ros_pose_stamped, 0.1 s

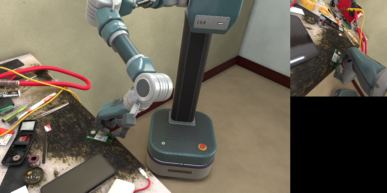R 584 -291 4, -2 -3 -100, -25 -97 3, 5, tips 18 32 106, 18 61 108, 7 43 72, -10 42 62, -22 39 56. Camera 1067 -168 523, -79 -5 -61, -10 99 4
pose: {position: {x: 0.5840, y: -0.2910, z: 0.0037}, orientation: {x: 0.992, y: -0.127, z: -0.006, w: 0.016}}
gripper: {position: 0.0047}
thumb: {thumb_x: 0.0176, thumb_y: 0.0324, thumb_z: 0.1062}
index: {index_x: 0.0184, index_y: 0.0610, index_z: 0.1077}
middle: {middle_x: 0.0067, middle_y: 0.0433, middle_z: 0.0716}
ring: {ring_x: -0.0104, ring_y: 0.0421, ring_z: 0.0617}
little: {little_x: -0.0217, little_y: 0.0394, little_z: 0.0563}

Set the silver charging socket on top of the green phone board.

pose: {position: {x: 0.5801, y: -0.2897, z: 0.0308}, orientation: {x: 0.991, y: -0.127, z: 0.022, w: 0.019}}
gripper: {position: 0.0049}
thumb: {thumb_x: 0.0177, thumb_y: 0.0324, thumb_z: 0.1061}
index: {index_x: 0.0183, index_y: 0.0606, index_z: 0.1076}
middle: {middle_x: 0.0057, middle_y: 0.0433, middle_z: 0.0736}
ring: {ring_x: -0.0104, ring_y: 0.0402, ring_z: 0.0657}
little: {little_x: -0.0217, little_y: 0.0394, little_z: 0.0583}
